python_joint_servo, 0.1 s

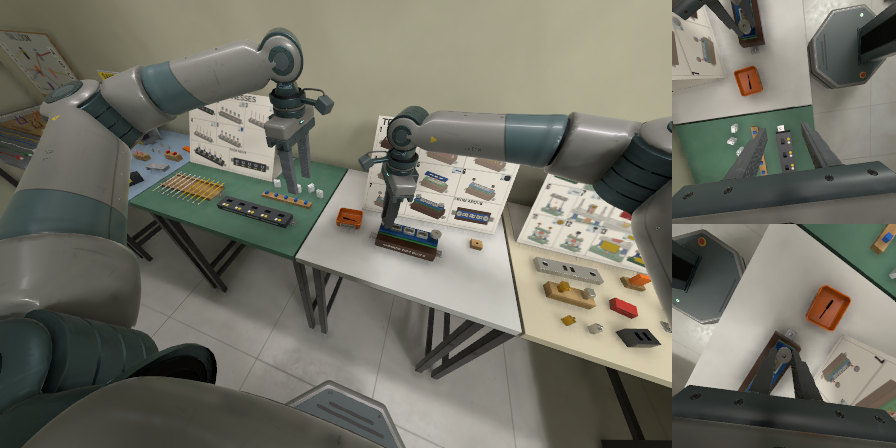R joints 99 9 -100 88 -81 82 144, 602 47 864, 0 0 -100, 92 40 0, 27. L joints 100 51 -82 112 102 -102 -29, 545 281 978, 0 0 -100, -100 1 0, 63. Torso joints 593. Camera 131 29 1318, 64 24 -73, 35 -94 0
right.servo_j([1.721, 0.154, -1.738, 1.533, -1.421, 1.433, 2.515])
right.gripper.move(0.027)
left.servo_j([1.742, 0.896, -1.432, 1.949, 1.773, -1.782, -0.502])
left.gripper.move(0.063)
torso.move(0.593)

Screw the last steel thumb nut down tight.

right.servo_j([1.720, 0.153, -1.738, 1.532, -1.420, 1.435, 2.497])
right.gripper.move(0.012)
